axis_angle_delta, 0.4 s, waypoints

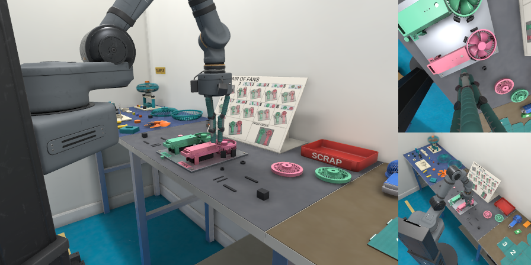R 459 -180 88, -1 0 -100, 97 -23 -1, 11. Base. Camera -266 -448 319, 88 39 -26, 40 -92 -3

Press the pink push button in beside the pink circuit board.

position: 3.4 3.3 -0.7; rotation: 0.16 -0.42 -0.89 1.1; gripper: 0.0
base: 0.0 0.0 0.0
